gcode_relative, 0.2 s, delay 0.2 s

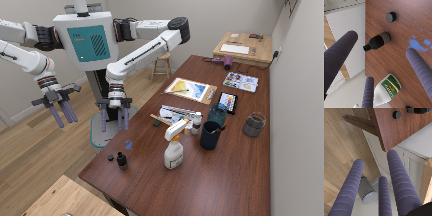R 608 -118 157, 50 19 -85, 21 92 33, 45. L 679 66 123, 73 -19 -66, -64 17 -75, 90. Camera 1165 123 614, -73 22 -65, 30 95 -2

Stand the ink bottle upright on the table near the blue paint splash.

M2
